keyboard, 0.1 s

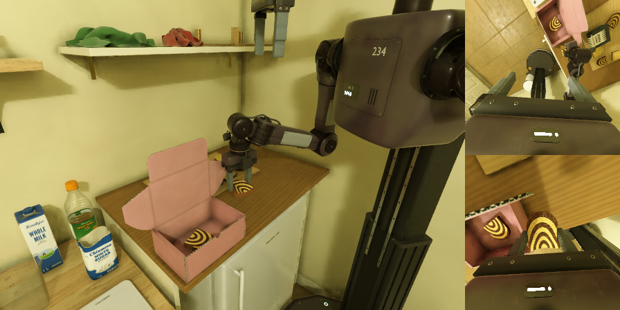R 24 436 721, 0 100 0, 83 0 56, 60. L 74 13 560, 0 100 0, -20 0 98, 110. Base. Camera 1472, 0 41 91, 100 0 0

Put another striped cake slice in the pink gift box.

R> a17 s17 q4 l1 x1
